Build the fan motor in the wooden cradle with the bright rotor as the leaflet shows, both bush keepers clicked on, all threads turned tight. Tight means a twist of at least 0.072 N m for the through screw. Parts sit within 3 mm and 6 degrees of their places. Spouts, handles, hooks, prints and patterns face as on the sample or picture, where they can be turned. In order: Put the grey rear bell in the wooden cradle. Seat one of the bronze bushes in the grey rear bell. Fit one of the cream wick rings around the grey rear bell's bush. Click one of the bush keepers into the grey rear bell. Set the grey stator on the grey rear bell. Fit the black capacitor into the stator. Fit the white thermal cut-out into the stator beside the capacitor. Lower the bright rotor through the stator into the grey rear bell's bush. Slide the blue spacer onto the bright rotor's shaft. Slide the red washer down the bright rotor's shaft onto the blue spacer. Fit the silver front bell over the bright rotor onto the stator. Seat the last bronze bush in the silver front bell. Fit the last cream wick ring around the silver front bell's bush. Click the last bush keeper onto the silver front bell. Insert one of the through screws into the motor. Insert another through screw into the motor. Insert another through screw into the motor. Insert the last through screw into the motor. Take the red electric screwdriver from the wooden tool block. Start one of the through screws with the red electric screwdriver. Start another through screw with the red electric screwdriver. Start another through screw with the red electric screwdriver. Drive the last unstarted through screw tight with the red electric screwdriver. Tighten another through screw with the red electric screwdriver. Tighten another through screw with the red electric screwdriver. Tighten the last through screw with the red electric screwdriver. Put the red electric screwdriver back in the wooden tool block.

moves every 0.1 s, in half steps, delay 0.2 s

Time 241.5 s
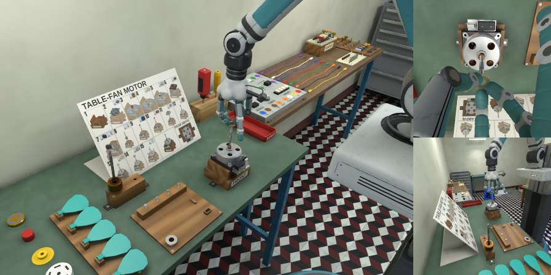C535 R524633470500600499401500512011t500488645i595469643m508510645r491512645l411471645e586498434

R503504499
R504512498i497501501
R505524499
R505536499
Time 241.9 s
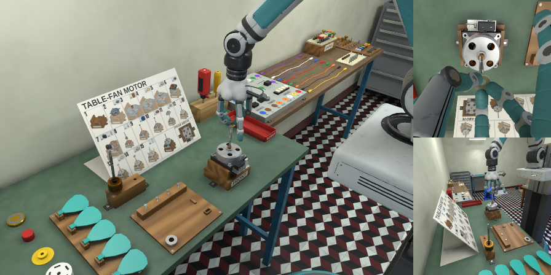C535 R524633470500600500401500512011t500488645i592470644m508510645r491512645l411471645e586498434

R503548499
R502556501
R502556501
R503548499
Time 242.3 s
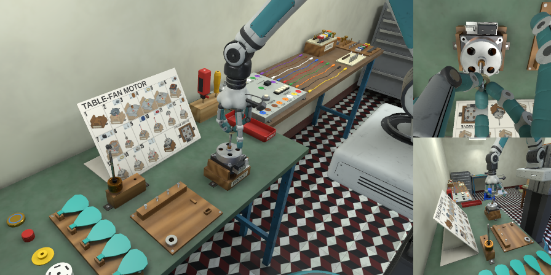C535 R524641469500600500401500512011t500488645i589471645m508510645r491512645l411471645e582501437

R503530499502500501500
R504512500
hold
hold
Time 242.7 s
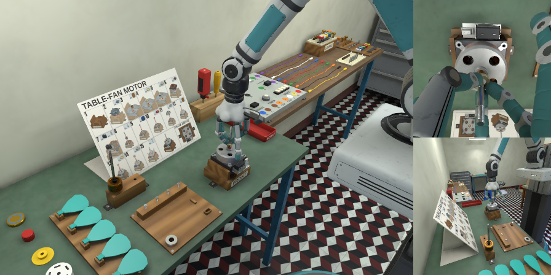C535 R524652469500600500401500512011t500488645i589471645m508510645r491512645l411471645e576506440

hold
R503506499
R503512499
R503514499
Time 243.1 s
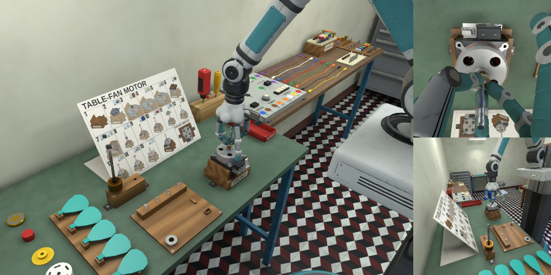C535 R524652470500600500401500512011t500488645i589471645m508510645r491512645l411471645e576506440

R502510501
hold
hold
R504500500
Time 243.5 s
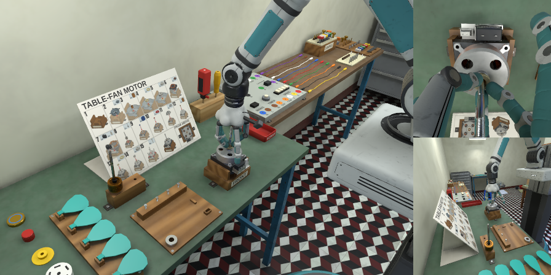C535 R524655470500600500401500512011t500488645i589471645m508510645r491512645l411471645e575508441

hold
R503500499
R503504499
R503508499
R503506499
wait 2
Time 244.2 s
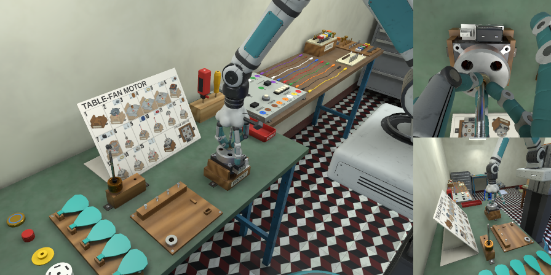C535 R524656470500600500401500512011t500488645i589471645m508510645r491512645l411471645e574509441

hold
Rt500511492i502499499m493491493r507492494l498499499
Rt500504497i510497495m497497497r503497498l489496494
Rt500495501i519494488m502504501r498503501l487496492
Rt500492502m504507502r497506502l483495489
Rt500490502i512496491m505508502r496507502l485495489
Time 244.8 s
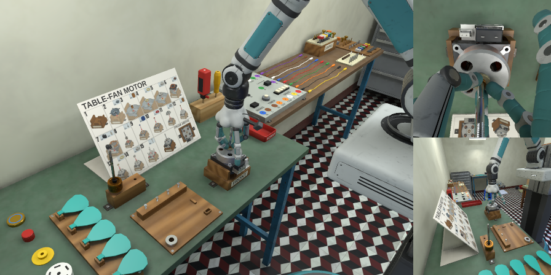C535 R524656469500600500401500512011t500487645i594469643m508510645r491511645l405469642e574509441

Rt500491502i508497493m503505501l489496491
Rt500496501i506498495r499502501
Rt500500501
R502496501t500502500r500499500l496499496
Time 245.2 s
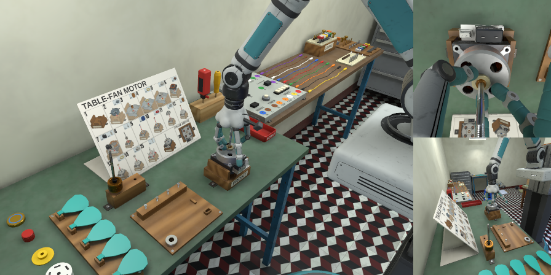C535 R524656469500600500401500512027t500478647i610464632m512517647r487518647l389464631e574509441

R502490501l496499496
R503488499l496499496
R504492500l496499496
hold
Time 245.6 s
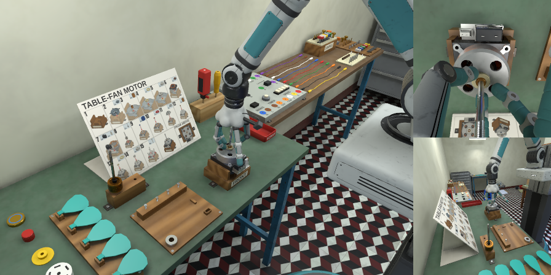C535 R524655470500600500401500512026t500479647i613463629m512517646r487517647l390464632e574508441

Rl496499496
hold
R503484499t500497500m502503500r499503500
R503460499t500494500m504505500r497505500
R501432498
